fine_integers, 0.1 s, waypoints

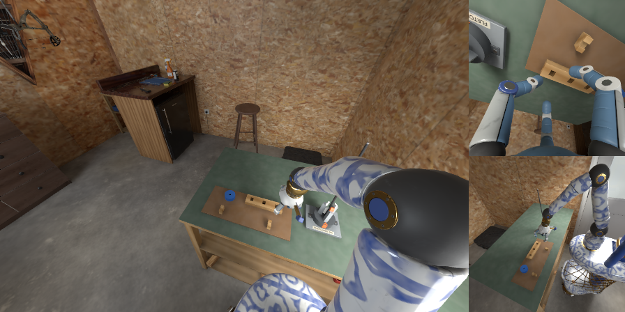R 470 94 944, 26 3 -97, 8 100 5, 59, tips 0 -16 147, 42 24 146, -42 24 147. Base. Camera 21 179 1558, 72 25 -64, 33 -94 0
47023,9390,94358,1255,28812,571,5905,0,-1567,14680,4240,2394,14634,-4184,2394,14656,0,0,0

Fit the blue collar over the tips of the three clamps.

46768,14487,93969,3732,28812,1214,5901,0,-1614,14686,4184,2400,14675,-4131,2394,14698,63,25,7
